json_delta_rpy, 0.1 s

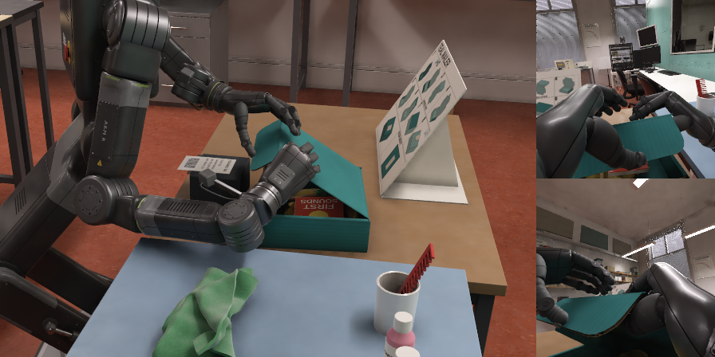R 285 -377 938, 59 78 -21, 53 -17 83, 3, tips 14 31 124, 19 48 125, 4 50 123, -13 49 122, -28 48 109. L 251 -333 956, 18 -73 -66, -82 26 -51, 78, tips 16 -1 124, 21 -94 126, 4 -94 125, -13 -95 122, -27 -94 107. Base. Camera -210 -1507 1468, 33 84 -43, 94 -35 3

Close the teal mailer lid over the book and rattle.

{"right": {"position": {"x": -1.1, "y": -0.8, "z": -0.7}, "grip": 0.00, "thumb": {"thumb_x": -0.2, "thumb_y": -2.4, "thumb_z": 0.1}, "index": {"index_x": 0.1, "index_y": 1.8, "index_z": -0.2}, "middle": {"middle_x": 0.0, "middle_y": 2.0, "middle_z": 0.0}, "ring": {"ring_x": 0.1, "ring_y": 2.0, "ring_z": 0.0}, "little": {"little_x": -0.8, "little_y": 1.8, "little_z": 0.8}}, "left": {"grip": 0.83}}
